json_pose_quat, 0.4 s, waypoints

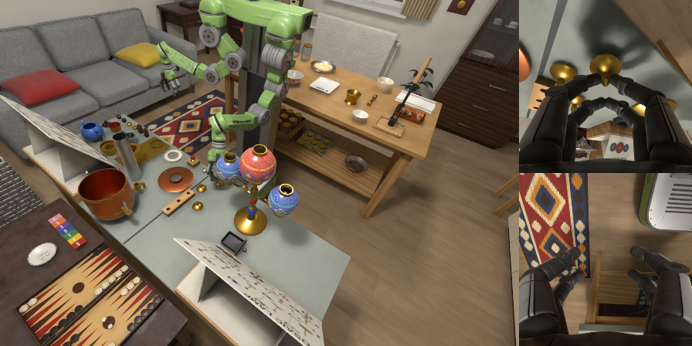R 185 -483 59, 0 0 -100, -8 100 0, 65, tips 18 -40 146, 18 40 146, -18 40 146, -18 -40 146. L 562 253 56, 34 25 -91, -59 81 0, 8, tips 19 12 146, 18 -13 146, -18 -6 144, -18 5 143. Base. Camera 1095 759 883, -60 -34 -72, -57 81 10
{"right": {"position": [0.185, -0.483, 0.059], "rotation": [0.001, -0.038, 0.999, -0.001], "gripper": 0.065, "thumb": [0.018, -0.040, 0.146], "index": [0.018, 0.040, 0.146], "middle": [-0.018, 0.040, 0.146], "ring": [-0.018, -0.040, 0.146]}, "left": {"position": [0.562, 0.253, 0.056], "rotation": [0.206, -0.304, 0.928, 0.066], "gripper": 0.008, "thumb": [0.019, 0.012, 0.146], "index": [0.018, -0.013, 0.146], "middle": [-0.018, -0.006, 0.144], "ring": [-0.018, 0.005, 0.143]}, "base": [0.000, 0.000, 0.000]}

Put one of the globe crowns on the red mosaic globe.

{"right": {"index": [0.018, 0.041, 0.146], "ring": [-0.018, -0.040, 0.147]}, "left": {"position": [0.610, 0.250, 0.204], "rotation": [0.203, -0.349, 0.912, 0.077], "gripper": 0.000, "thumb": [0.019, -0.002, 0.140], "index": [0.018, 0.006, 0.137], "middle": [-0.018, 0.007, 0.137], "ring": [-0.018, -0.007, 0.138]}}
